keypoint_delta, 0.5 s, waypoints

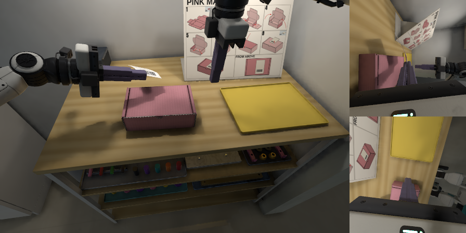R 118 286 411, 0 100 0, 13 0 -99, 0. L -99 286 423, 89 29 34, 24 -96 17, 0. Head -8 48. Camera 423, 0 74 67, 100 0 0

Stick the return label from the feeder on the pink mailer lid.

R500500500498500504500500495 L539510467517490419519482425 E500500
